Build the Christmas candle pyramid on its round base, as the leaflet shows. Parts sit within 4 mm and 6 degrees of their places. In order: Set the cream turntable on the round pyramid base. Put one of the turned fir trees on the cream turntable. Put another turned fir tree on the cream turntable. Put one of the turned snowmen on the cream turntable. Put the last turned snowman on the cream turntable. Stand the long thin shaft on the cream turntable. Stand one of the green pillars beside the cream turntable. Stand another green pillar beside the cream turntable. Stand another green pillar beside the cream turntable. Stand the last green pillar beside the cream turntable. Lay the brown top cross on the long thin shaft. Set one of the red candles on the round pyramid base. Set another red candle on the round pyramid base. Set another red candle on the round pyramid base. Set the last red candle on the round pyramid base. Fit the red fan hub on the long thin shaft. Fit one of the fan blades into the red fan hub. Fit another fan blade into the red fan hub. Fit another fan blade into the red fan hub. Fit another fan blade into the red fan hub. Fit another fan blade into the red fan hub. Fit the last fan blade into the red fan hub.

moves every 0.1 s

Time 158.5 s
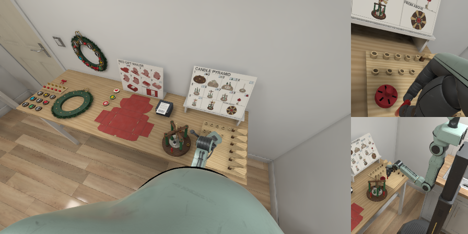C553 R552705354491599514580499560000t520541648i522567650m508554576r487551567e505664247

R448498495500481501500
R448499504500481501500
R451500511500482501500
R461502513500485501500
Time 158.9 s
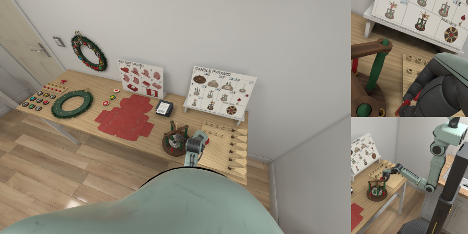C553 R530705356488599511562499579000t520541648i522567650m508554576r487551567e504664240

R472504512500489501500
R485503507500494501500
R495501502
hold
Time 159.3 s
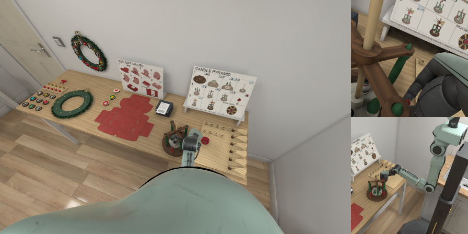C553 R525706358487599510555499583000t520542648i522567650m508554576r487551567e504664241

hold
R500500501
R499501502500500501500
hold
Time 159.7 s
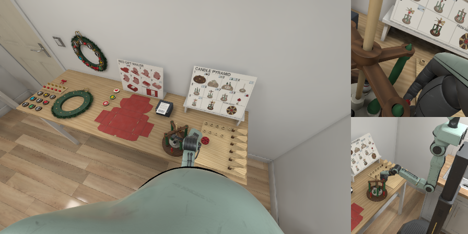C553 R525706358485598510555500583000t520542648i522567650m508554576r487551567e504664241

R500501501
R500502500
R500502500
R500503500
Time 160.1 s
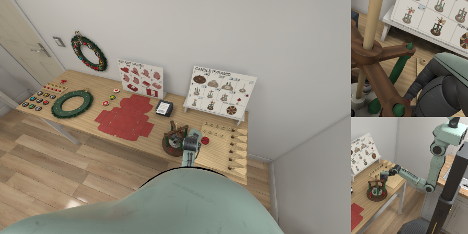C553 R525707358485598510555500583000t520542648i522567650m508554576r487551567e504664241

R500503500
R500503500
R500504500
R500505500
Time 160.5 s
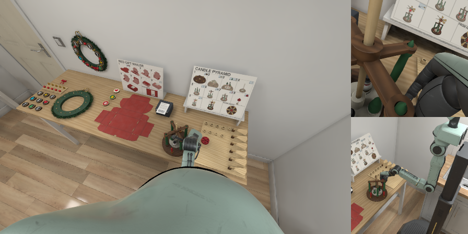C553 R525708359485598510555500583000t520542648i522567650m508554576r487551567e504664241

R500505500
R500505500
R500506499
R500507499
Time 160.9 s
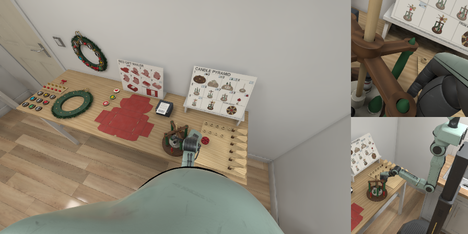C553 R525710359485598510555500583000t520542648i522567650m508554576r487551567e504664241

R500508500500500500500
R500507500
hold
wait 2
Rt501507498i501493498
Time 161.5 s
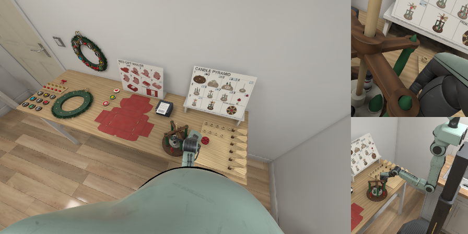C553 R525711359485598510555499583000t520542648i522567650m508554576r487551567e504664241

R500502499t500499500i500499500
Ri500501500
R500502500
Rt500499500i500501500
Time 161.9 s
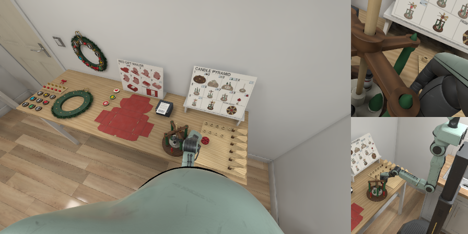C553 R525711358485598510555500583002t519540648i522568650m508554576r487551567e504664241

Ri500501500
Rt500495500i499505500m500500501r500500501
R500499500t500493500i498510499m500501504r500498506
R500493500t500494500i499509500m500499508r500497508
R500486500t500498500i499505500m500496507r500497508
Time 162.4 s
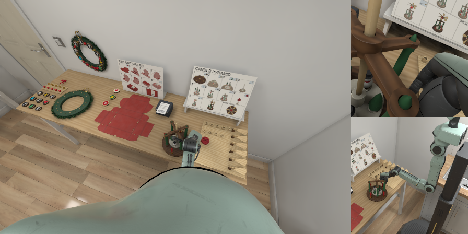C553 R525710358485598510555500583013t519533648i521577649m508554580r487549573e504664241

R500480500m500498507r500499506
R502479500t500498500i499503500m500500506r500500504
R512489499499499498500t500495500i499505500
R524501499498498497500
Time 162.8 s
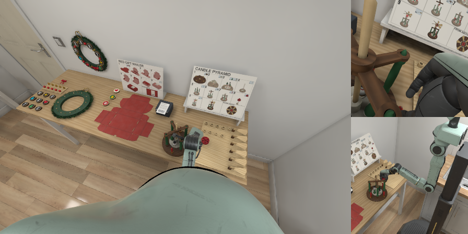C553 R527703358487599510555499584016t519532648i520581650m508552588r487548579e504664242

R537508503497497496500r500500501
R545510509496497494500i500501500m500500501
R547510516496497493500
R544511521496497493500
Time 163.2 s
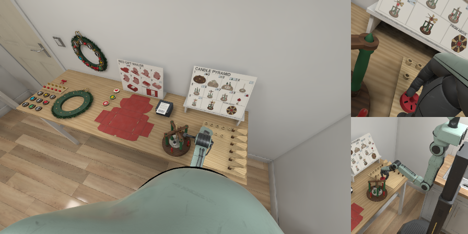C553 R545707361494600504551500586020t519529648i520583650m508553590r487548580e507664252

R534509522497497494500
R524507519498498495500
R512503511499499497500
R503500504
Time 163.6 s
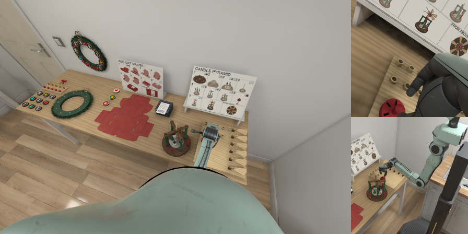C553 R557710369500600500548500588020t519529648i520583650m508553590r487548580e512662262

hold
hold
R500509499
R500518499t500501500i500499500
